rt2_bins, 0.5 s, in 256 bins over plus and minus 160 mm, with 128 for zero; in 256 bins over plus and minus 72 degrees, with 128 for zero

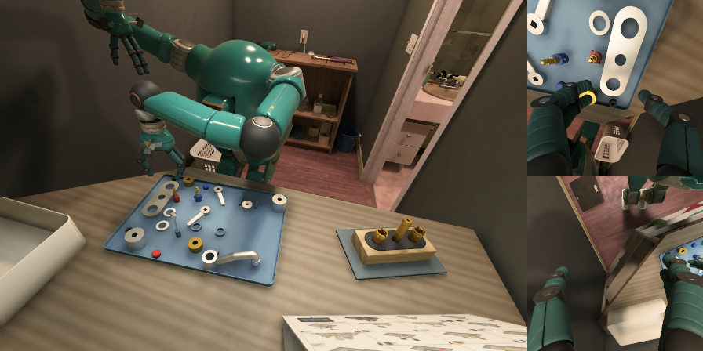R 291 -241 310, 0 0 -100, 0 100 0, 126, tips 0 -75 146, 12 74 147, -12 74 147. L 432 45 83, 1 0 -100, 57 -82 1, 66, tips 0 42 146, 12 -40 147, -12 -41 146. Base. Camera 753 580 545, -67 -39 -63, -55 83 7

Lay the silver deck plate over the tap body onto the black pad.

0 128 128 128 128 128 128 0 128 128 128 128 128 128 128 128 128 127 128 114 128 128 108 122 128 128 128 128 128 128 128 128 128 128 128 128
